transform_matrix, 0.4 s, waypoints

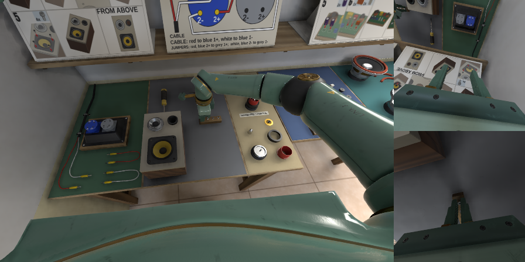R 526 -65 36, 1 0 -100, 100 2 1, 8. L 578 422 473, 23 -11 -97, 3 99 -11, 53. Base. Head -5 59. Camera 126 -6 596, 51 -4 -86, -9 -100 0
right matrix: -0.025 1.000 0.009 0.526 1.000 0.025 0.000 -0.065 0.000 0.009 -1.000 0.036; gripper: 0.008
left matrix: -0.972 0.026 0.234 0.578 0.000 0.994 -0.109 0.422 -0.236 -0.106 -0.966 0.473; gripper: 0.053
base: 0.000 0.000 0.000
head: -0.085 1.036

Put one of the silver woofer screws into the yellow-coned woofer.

right matrix: -0.026 1.000 0.004 0.526 1.000 0.026 -0.003 -0.065 -0.003 0.004 -1.000 0.043; gripper: 0.000
left matrix: -0.972 0.026 0.234 0.578 0.000 0.994 -0.109 0.422 -0.236 -0.105 -0.966 0.473
